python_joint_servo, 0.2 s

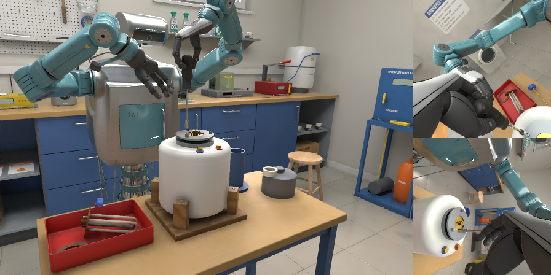R joints 103 33 -60 80 122 -82 -88, 541 -76 1147, 42 41 -81, -65 76 4, 45, tips 15 17 124, 21 77 126, 4 77 125. L joints 127 16 -77 61 126 -88 -34, 506 22 1229, 1 -1 -100, 0 100 -1, 22, tips 15 -28 124, 21 -67 125, 4 -64 125. Torso joints 246. Base. Camera 1330 -410 1243, -82 51 -26, 52 85 3
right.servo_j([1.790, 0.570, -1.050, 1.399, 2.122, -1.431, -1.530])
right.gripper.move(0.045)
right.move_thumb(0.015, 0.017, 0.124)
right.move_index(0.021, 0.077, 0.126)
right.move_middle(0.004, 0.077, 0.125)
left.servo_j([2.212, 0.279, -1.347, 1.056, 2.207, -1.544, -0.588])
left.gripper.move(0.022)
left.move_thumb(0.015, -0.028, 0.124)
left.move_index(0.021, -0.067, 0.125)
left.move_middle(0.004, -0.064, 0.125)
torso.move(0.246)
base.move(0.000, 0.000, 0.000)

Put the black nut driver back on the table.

right.servo_j([1.684, 0.578, -0.927, 1.411, 2.207, -1.437, -1.815])
right.gripper.move(0.046)
left.servo_j([2.213, 0.279, -1.347, 1.055, 2.207, -1.545, -0.588])
left.gripper.move(0.007)
left.move_thumb(0.020, -0.060, 0.111)
left.move_index(0.020, -0.046, 0.117)
left.move_middle(0.005, -0.053, 0.120)
